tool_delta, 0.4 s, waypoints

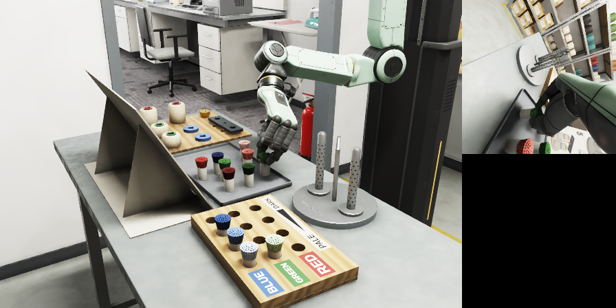R 77 437 1000, -40 88 -24, 46 -3 -89, 9, tips 19 35 148, 22 73 149, 8 52 84, -13 49 75. Camera 504, -1 40 92, 100 2 0

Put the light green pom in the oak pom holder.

R460527463500500500491t501510498i501490497m500500493r500501495
